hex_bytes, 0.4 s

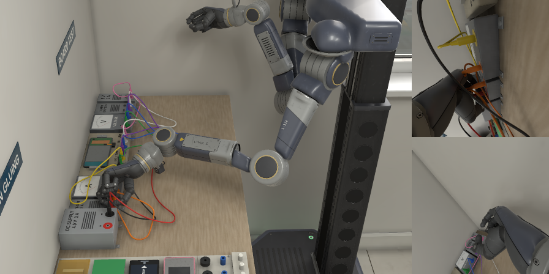R -55 667 1664, -88 42 -22, -24 0 97, 10, tips 18 29 107, 18 65 108, 7 43 74, -10 40 66, -21 39 59. L -247 954 1103, -16 48 -86, 98 1 -18, 0, tips 13 -37 104, 19 -56 107, 6 -45 63, -10 -42 56, -22 -42 51. Base. Camera 999, 0 55 84, 100 -1 0

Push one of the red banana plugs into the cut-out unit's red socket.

7FE8027F2800800800E4B800800800800800800800800800800800800800800800861809840800800800FFF8008008008008008008008008008017F47F3800800800800800800
